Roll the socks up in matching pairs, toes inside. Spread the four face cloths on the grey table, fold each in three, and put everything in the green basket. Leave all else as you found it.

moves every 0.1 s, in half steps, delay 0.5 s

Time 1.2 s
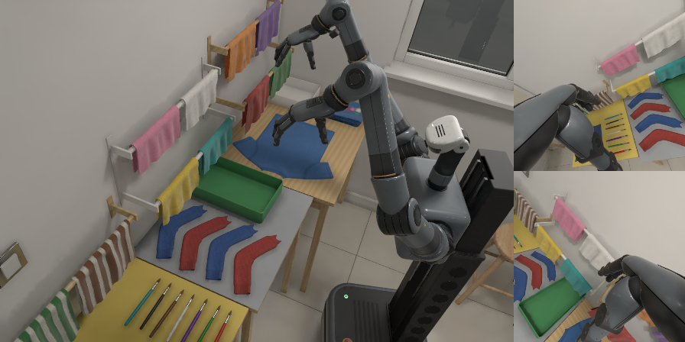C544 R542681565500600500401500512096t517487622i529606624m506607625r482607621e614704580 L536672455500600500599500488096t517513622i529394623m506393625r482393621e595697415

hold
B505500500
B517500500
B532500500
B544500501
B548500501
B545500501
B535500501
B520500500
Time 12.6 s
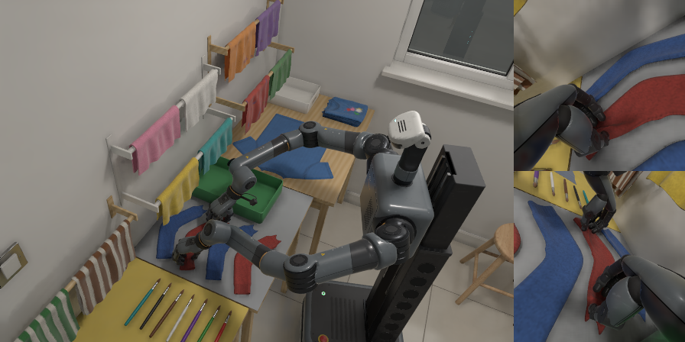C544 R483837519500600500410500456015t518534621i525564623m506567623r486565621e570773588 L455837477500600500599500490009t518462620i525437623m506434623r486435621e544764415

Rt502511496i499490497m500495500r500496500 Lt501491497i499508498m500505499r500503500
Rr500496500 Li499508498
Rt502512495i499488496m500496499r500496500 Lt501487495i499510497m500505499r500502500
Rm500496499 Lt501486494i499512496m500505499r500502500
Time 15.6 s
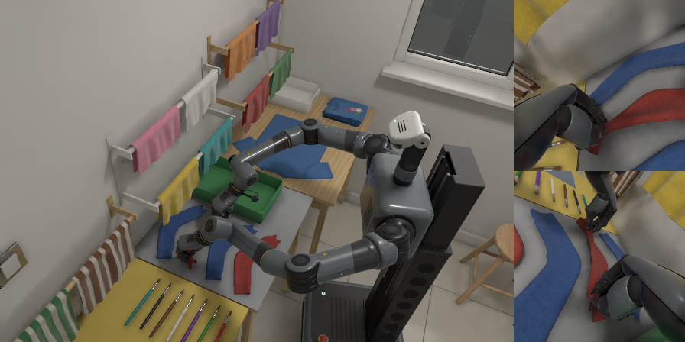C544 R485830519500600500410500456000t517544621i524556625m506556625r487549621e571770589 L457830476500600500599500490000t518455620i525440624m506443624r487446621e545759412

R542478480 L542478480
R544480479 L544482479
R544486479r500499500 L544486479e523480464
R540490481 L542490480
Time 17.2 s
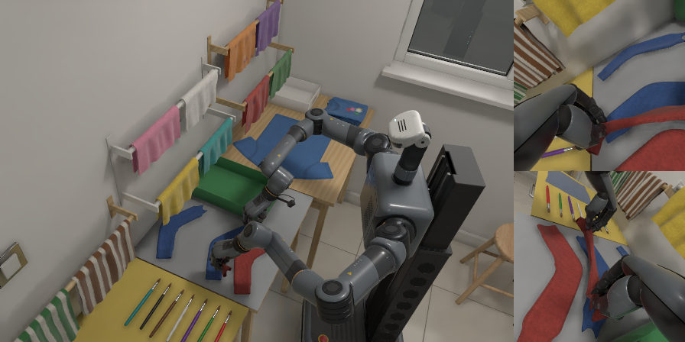C544 R519822503500600500410500456000t517544621i524556625m506556625r487548621e576763597 L491822461500600500600500490000t518455620i525440624m506443624r487446621e563750385

R525512490 L524514489
R508504498
hold
hold
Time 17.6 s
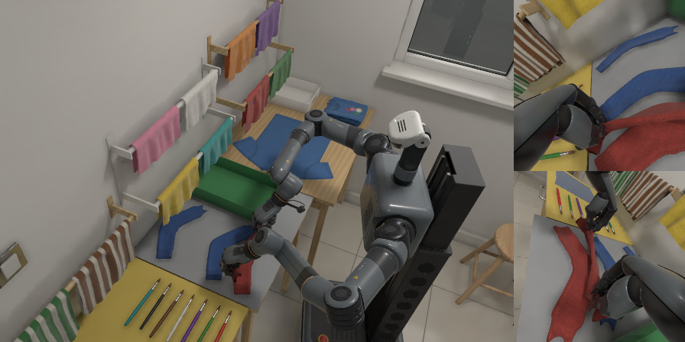C544 R528825499500600500410500456000t517544621i524556625m506556625r487548621e575765596 L500825457500600500600500490000t518455620i525440624m506443624r487446621e568749380

hold
hold
hold
hold
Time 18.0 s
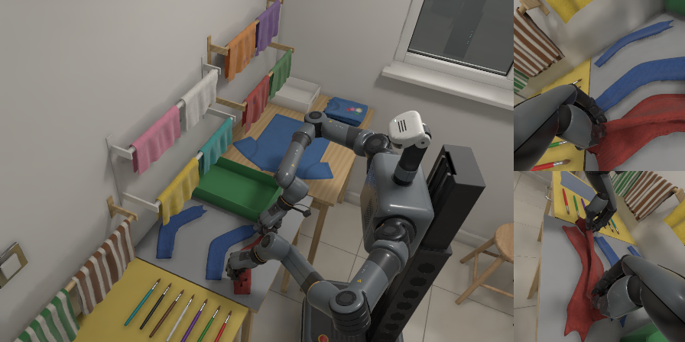C544 R530826499500600500410500456000t517544621i524556625m506556625r487548621e575766596 L502826456500600500599500490000t518455620i525440624m506443624r487446621e570749379

hold
hold
hold
hold
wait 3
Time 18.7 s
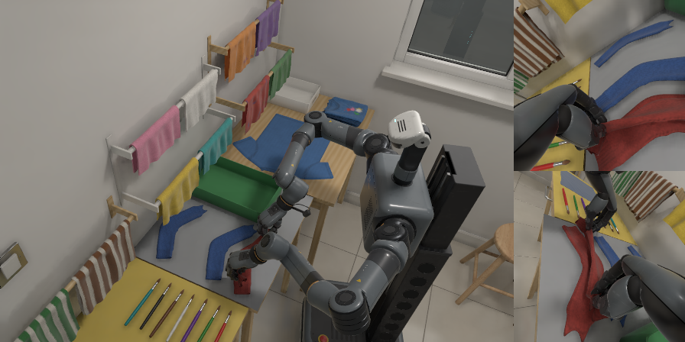C544 R530826499500600500410500456000t517544621i524556625m506556625r487548621e575766596 L502826456500600500599500490000t518455620i525440624m506443624r487446621e570749379

hold
hold
hold
hold
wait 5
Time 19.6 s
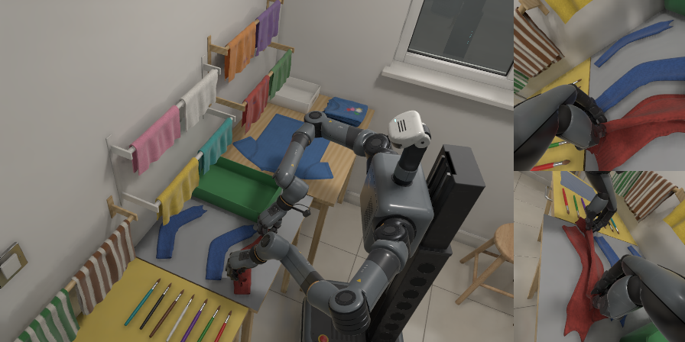C544 R530826499500600500410500456000t517544621i524556625m506556625r487548621e575766596 L502826456500600500599500490000t518455620i525440624m506443624r487446621e570749379

hold
hold
hold
hold
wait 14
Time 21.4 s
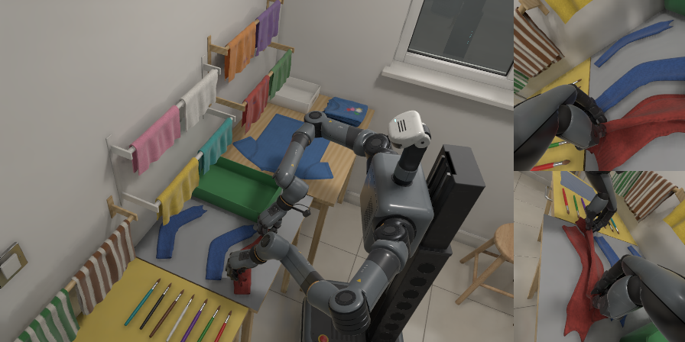C544 R530826499500600500410500456000t517544621i524556625m506556625r487548621e575766596 L502826456500600500599500490000t518455620i525440624m506443624r487446621e570749379

hold
R505510497 L506508499
R510518494 L510518497
R510522494 L510522494
R509520495 L510522494
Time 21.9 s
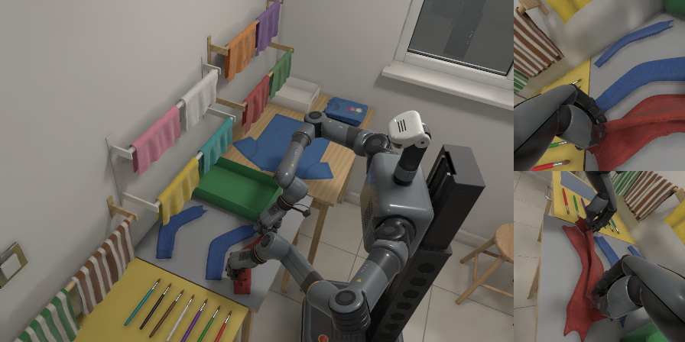C544 R530826499500600500410500456000t517544621i524556625m506556625r487548621e575766596 L502826456500600500599500490000t518455620i525440624m506443624r487446621e570749379

R509518495 L510520497
R509516495 L508518498
R507514496 L507514496
R505512497 L505512497
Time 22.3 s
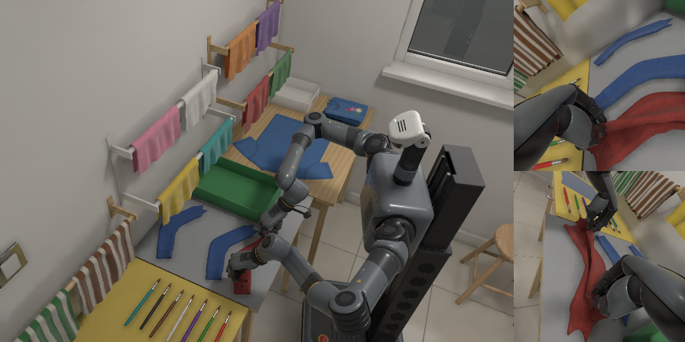C544 R531829498500600500410500456000t517544621i524556625m506556625r487548621e575767595 L503829456500600500599500490000t518455620i525440624m506443624r487446621e571750378

R505508497 L503508498
R503504498 L503506501i498519493
Rt503518491i499484493m500492496r500503500 Lt502485493i499515495m500506498r500499500
R501502502t501503498i500494497m500498498r499507501 Lt500498499i499507498m500502499r500497500
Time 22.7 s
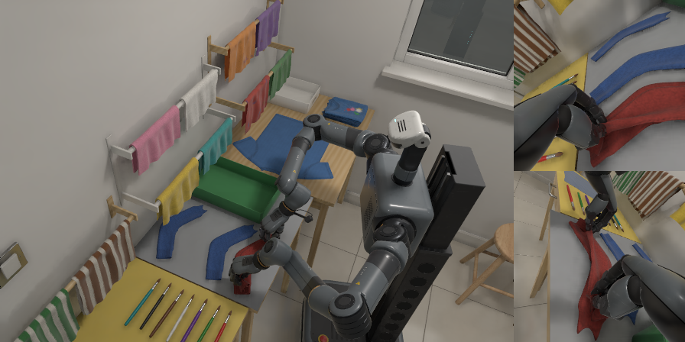C544 R533833497500600500410500456000t517544621i524556625m506556625r487548621e575770594 L505833455500600500599500490000t518455620i525440624m506443624r487446621e571752378

Rt500492502i500502499m500502499r499507500 Lt499508503i500502500m500499501r500495500
Rt500491502i500502499m500503499r499508500 Lt499510503i500501500m500498501
Rt500490503i500503500m500503500 Lt499510503
Rt500493501i500504500m500503500r500505500 Lt500507501i500498500m500497500r500497500
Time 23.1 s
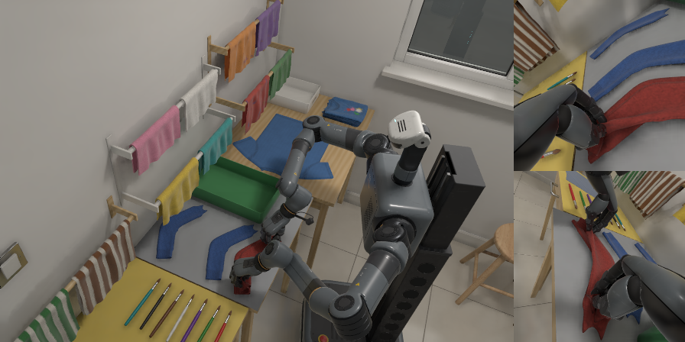C544 R534834496500600500410500456000t517544622i524556625m506556625r487549621e575770594 L506835455500600500599500490000t518455621i525441625m506443624r487446621e571753378

Rt500495500i500504500m500504500r500505500 Li500497500m500497500r500497500
Rm500503500 Li500497500r500497500
hold
Rt500498500i500503500m500503500r500503500 Lt500502500i500498500m500498500r500498500
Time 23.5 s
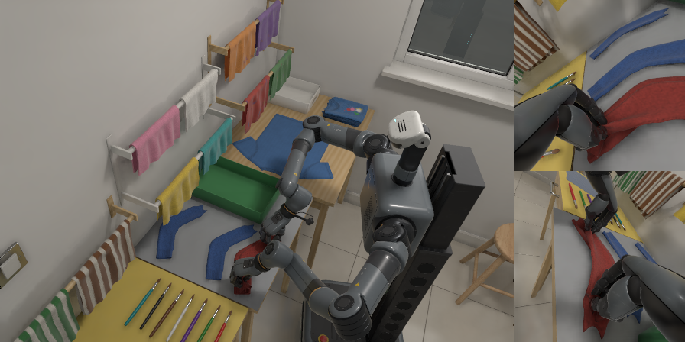C544 R534835496500600500410500456004t517537623i524558624m506558624r487556621e575770594 L506835455500600500599500490004t517463623i524442625m506442625r486442621e571753378

Rt500496500i500504500m500504500r500504500 Lt500503500i500496500m500496500r500496500
Lt500503500
Lr500498500
Rt500497500i500503500m500503500r500503500 Lt500502500i500498500r500499500
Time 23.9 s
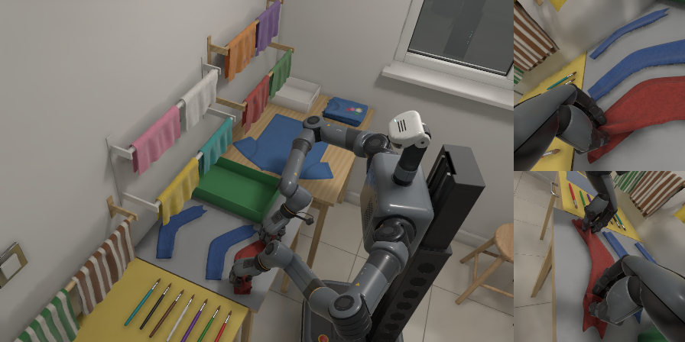C544 R534835496500600500410500456014t517531623i525562624m506562624r486562621e575770594 L506835455500600500599500490012t517468624i525439625m506439625r486438621e571753378

Rt500496500i500504500m500504500r500504500 Lt500504500i500497500m500497500r500497500
hold
hold
Lt500501500
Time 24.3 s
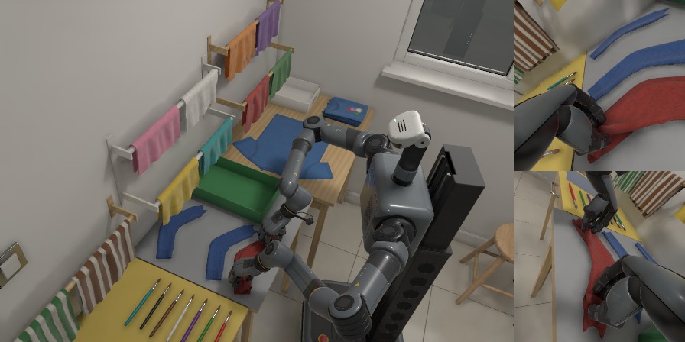C544 R534834496500600500410500456021t516528623i525566624m506566624r486566621e575770594 L506835455500600500599500490019t517471624i525435625m506435625r486435621e571753378

hold
Rt500497500i500503500m500503500r500503500 Lt500502500i500498500m500498500r500498500
Ri500504500m500504500 Lt500503500i500496500m500497500r500497500
Rr500503500 Lr500497500
Li500498500
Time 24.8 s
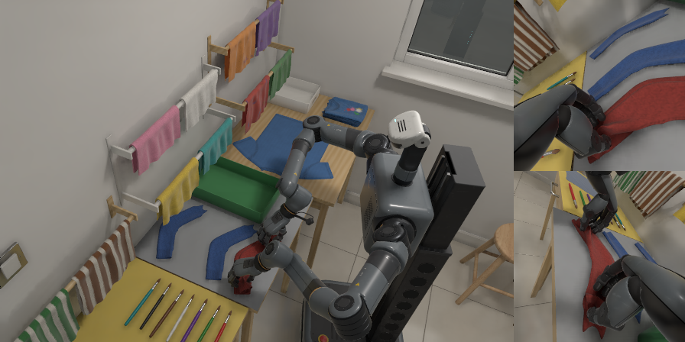C544 R534834496500600500410500456030t516524623i526570624m506570624r485570621e575770594 L506835455500600500599500490026t517475624i525432625m506432625r486432621e571753378

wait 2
R504484502500498500500t500499500r500501500 L502482499500504500500t500501500i500499500m500498500r500499500
R508470507t500498500i500501500m500501500 L502466499500508500500t500502500i500498500r500498500
R509464508500498500500 L500458500500510500500
R509466508r500501500 L500460500500510500500t500502500m500498500r500498500
R509466508500498500500 L500460500500510500500t500502500i500499500
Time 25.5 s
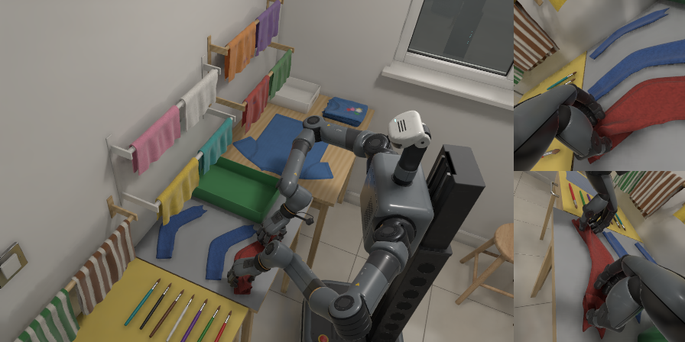C544 R534834497500600500410500456035t516521623i526573624m506573624r485573621e575770594 L506835454500600500599500490031t517477624i526429625m506429625r485429621e571753378

R509466508500498500500t501499500i500501500m500501500r500501500 L500462500500508500500t500502500i500498500m500498500r500498500
R509466508500498500500 L500460500500508500500t500502500
R508468507502498499500 L500462500500508500500
R506480503 L499476498500506500500
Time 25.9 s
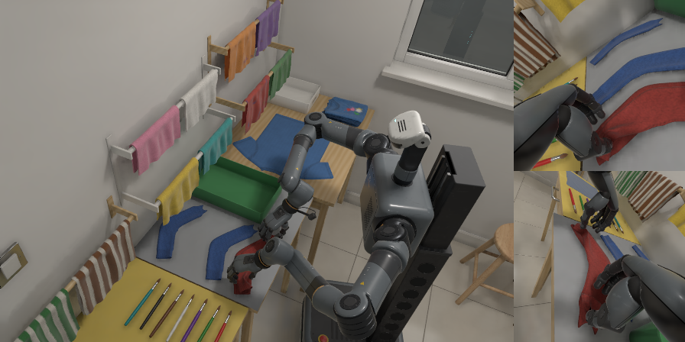C544 R536827498500600500411500455038t516520623i526574624m506574624r485574621e576766596 L506827454500600500599500483035t516479624i526427625m506427625r485427621e574748376

hold
hold
hold
R505488529500508500500 L503496510500514500500
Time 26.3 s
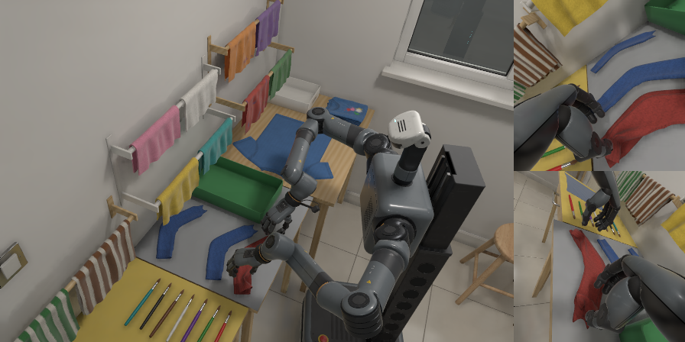C544 R538820500500600500411500453039t517519623i526575624m506575624r485575621e578762599 L506818455500600500597500477039t516481624i526425625m506425625r485425621e577744375

R511474558500516500500 L507492517500526500500t500501500i500499500m500499500r500499500
R515470570498518501500 L511488519498530501500e504482500
R515472570500520500500 L511490519498532501500e503484501
R514476568500520500500 L511492519500532500500
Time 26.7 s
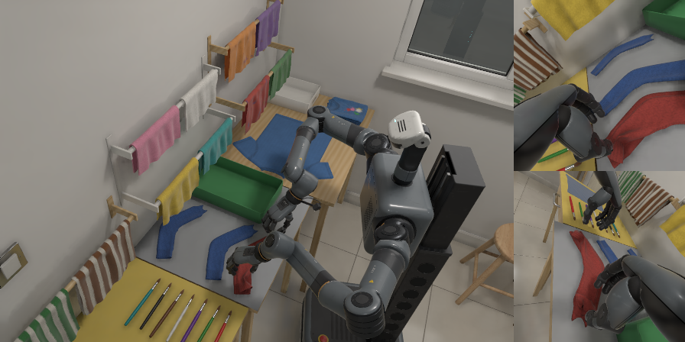C544 R538819500500600501412501453039t517519623i526575624m506575624r485575621e578761599 L506817454500600500597500476039t516481624i526425625m506425625r485425621e577743375

R511478567500518500500 L510494517502532499500
R513484566502518499500 L511494519502532499500
R514488568501520497500 L510494522500532500500
R514490568500518500500 L510496522500530500500
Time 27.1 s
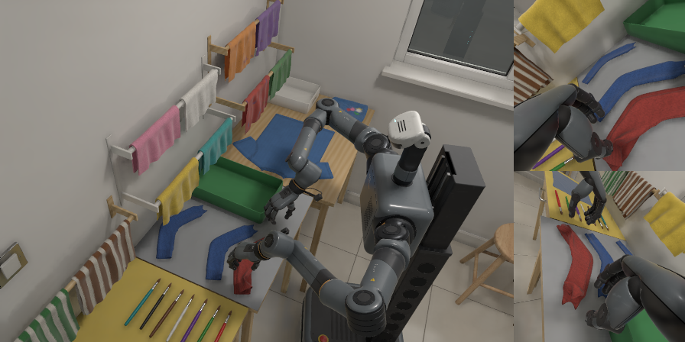C544 R541813516500600500405500468039t517519623i526575624m506575624r485575621e590754608 L508815459500600499588500452041t516482624i526424625m506425625r485424621e578741375

R514494568500518500500 L512498521500530500500t501501500i500499500m500499500r500499500
R515496565500518500500 L514498520500532500500
R513496566502516499500 L512498521500532500500
R514496568502516499500 L513496522500532500500t500501500
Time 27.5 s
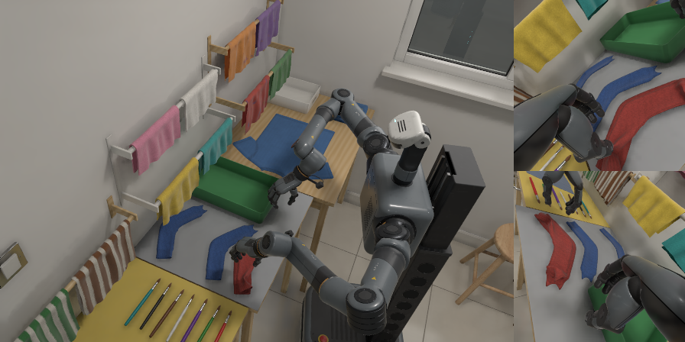C544 R543810529500600500402500480039t517519623i526575624m506575624r485575621e605746615 L510814463500600500575500434041t516482624i526424625m506425625r485424621e577740375

R514498568500518500500 L513498522500530500500r500499500
R517498569500518500500 L513498522500530500500
R516498563500516500500 L515498521500532500500t500501500i500499500m500499500
R509498536 L515500521500532500500
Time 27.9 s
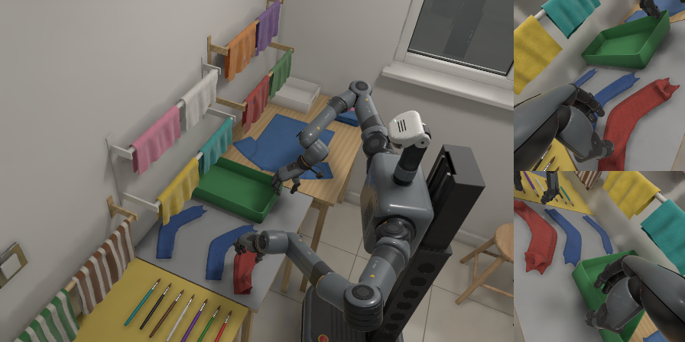C544 R547809544500600500400500493039t517519623i526575624m506575624r485575621e622738616 L513814467500600500557500418042t517482624i526424625m506424625r485424621e575739377

R503500512 L513500522500532500500e480496516
L514500524500532500500
L514500524500532500500
L517502525497532499500
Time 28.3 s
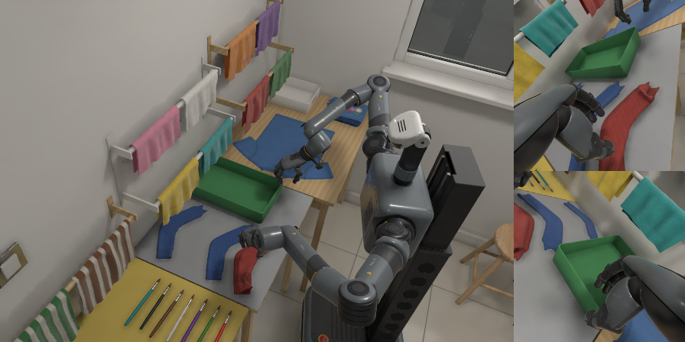C544 R550808560499600500400499507039t517519623i526575624m506575624r485575621e637729613 L516813473500600500533500406044t517483624i526423625m506423625r485423621e572738380

L519504528497532499500t500501500r500499500
L520506530497532502500
L524510533497532502500
L526514533497532502500
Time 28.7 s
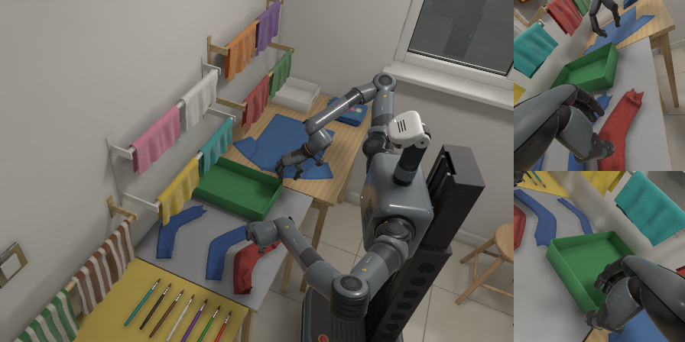C544 R550808560500600500400500507039t517519623i526575624m506575624r485575621e639728612 L519813478500600500512500401044t517483624i526423625m506423625r485423621e567739383

L529516534497532502500i500499500m500499499e471508530
L530518536498532501500e470508536
L529520534497532499500
L529522534496532500500
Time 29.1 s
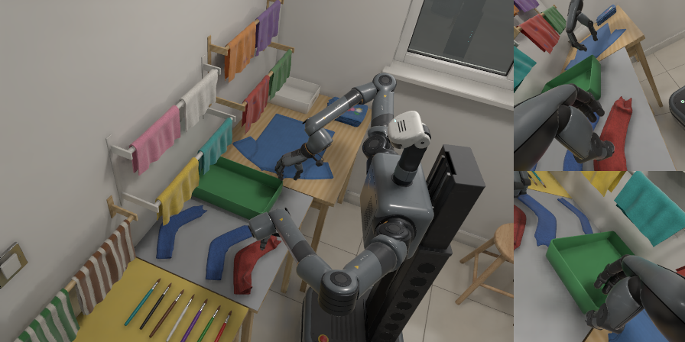C544 R550808560500600500400500507039t517519623i526575624m506575624r485575621e639728612 L524815484499600498487498401045t517484624i526423625m506423625r485422621e561741388

L526522533497532502500t500501500r500499500
L526522529497532502500
L524522525498532501500
L520522523498532501500
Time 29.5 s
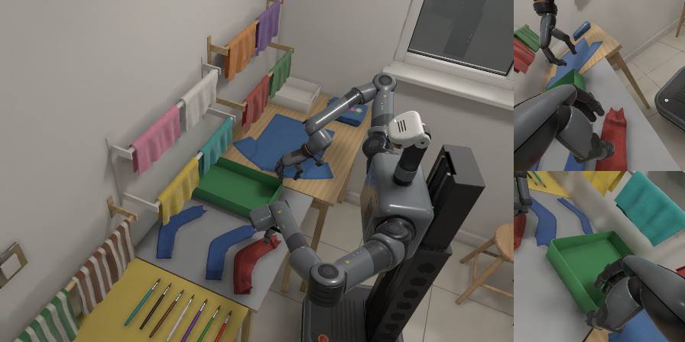C544 R550808560500600500400500507039t517519623i526575624m506575624r485575621e639728612 L531820493497600496460495408046t517484624i526422625m506422624r485422621e554744396

L515522519497532502500i500499500m500499500
L512520514497534502500e485510534
L507518508498530501500
L502518503498518501500
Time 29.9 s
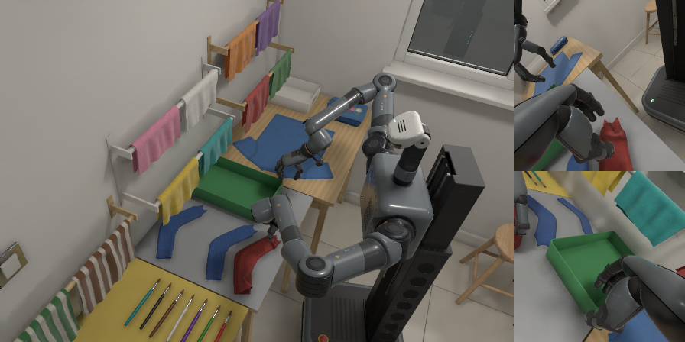C544 R550808560500600500400500507039t517519623i526575624m506575624r485575621e639728612 L535824499495600494441492420047t517485624i526422625m506422624r485421621e549748404

L503518501
L502516499
L500516500
L500516500
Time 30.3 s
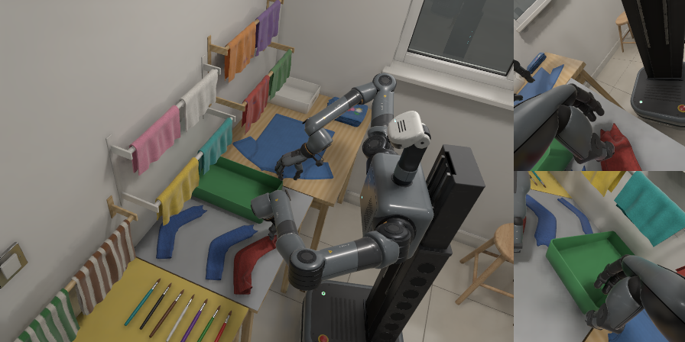C544 R550808560500600500400500507039t517519623i526575624m506575624r485575621e639728612 L538829502492600494422490438047t517485624i526421625m506421624r485421621e545751412

L500516500
L500516500
L500514500
L500508500
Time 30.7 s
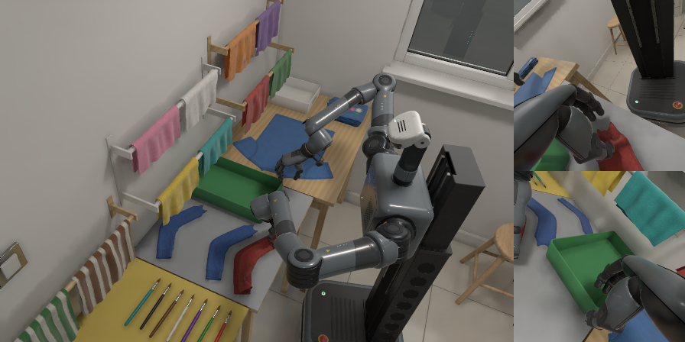C544 R550808560500600500400500507039t517519623i526575624m506575624r485575621e639728612 L538833502492599494422490439048t517485624i526421625m506421624r485421621e544754413

hold
hold
L500502500499500503500t500499500i500502500m500502500r500501500
L499502498t500495500i500503500m500501500r500505500
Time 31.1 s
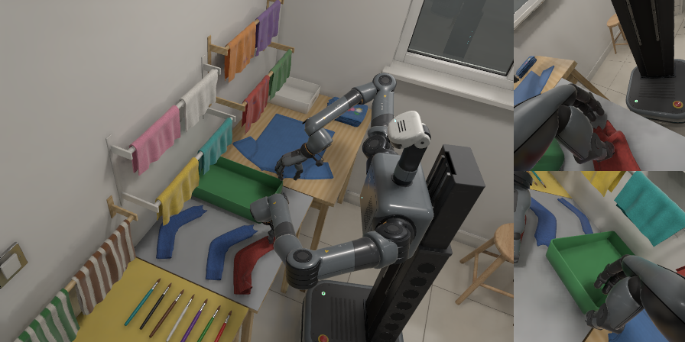C544 R550808560500600500400500507039t517519623i526575624m506575624r485575621e639728612 L538836502492599493422490439048t517485624i526421625m506421624r485421621e544756414

L499502498498500504500t500498500i500502500m500502500r500502500
L498502497t500495500i500502500r500505500
L496502498498500504500t501486498i499508499m500505500r500504500
L495502496496500505500t501481496i499511498m500506499
L495502496496500505500t502474492i499517496m500509498r500504500
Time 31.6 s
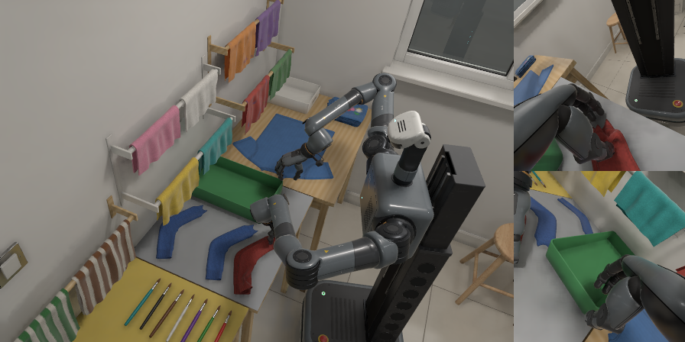C544 R550808560500600500400500507039t517519623i526575624m506575624r485575621e639728612 L538837502491599493422489439045t517484624i526422625m506422624r485422621e544756414

L495500496496500505500t502478493i499515497m500509498r500505500
L495500496496500505500t502480492i499513496m500510498r501506500
L495500496496500505500t501488496i499509498m500508499r501506500
L495500496495500507500t501488495i499511497m500507499r501506500e499484505
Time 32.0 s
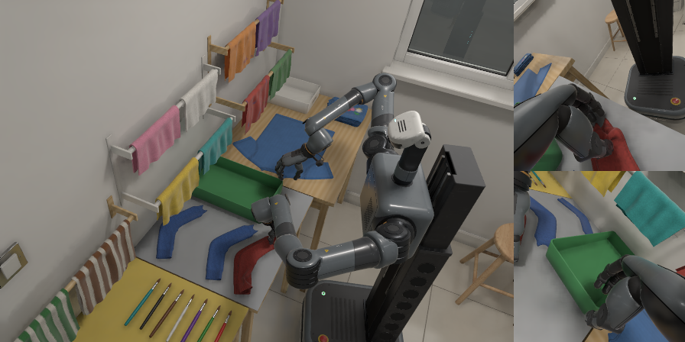C544 R550808560500600500400500507039t517519623i526575624m506575624r485575621e639728612 L537837501488599491422486439033t517475623i526427624m506425624r485427621e544755414

L496500498493500508500t502487495i499512497m500506499r500505500
L496500498493500508500t502486494i499514496m500506499r500505500
L495500496493502508500t502485493i499514495m500506499r500504500
L495500496493500508500t502484493i499516495m500507499r500504500
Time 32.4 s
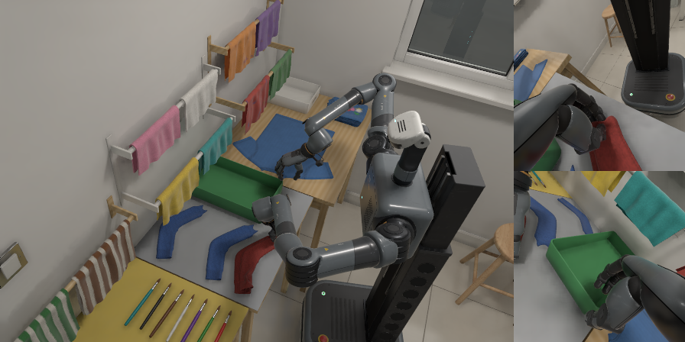C544 R550808560500600500400500507039t517519623i526575624m506575624r485575621e639728612 L536837500485598488423480439000t518455617i525439622m506436622r486434621e544754415

L496502498493500511500t502483492m500507498
L499502498493500511500i499516494r500503500
L499502498493500508500t503481491i499517493m500508497r500503500
hold
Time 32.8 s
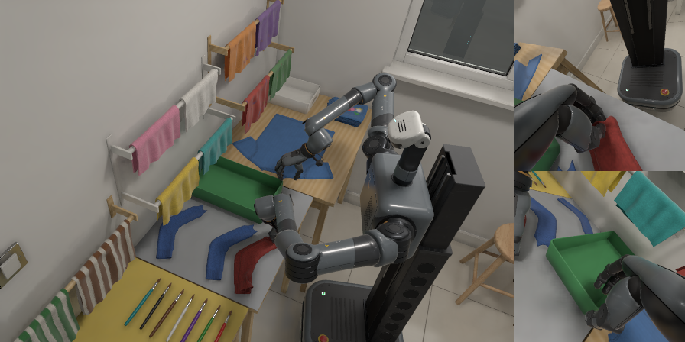C544 R550808560500600500400500507039t517519623i526575624m506575624r485575621e639728612 L535837499478596483424472441000t518455619i525440623m506440623r486440621e543750416

hold
Lt503480490r500501500
Li499517493
hold
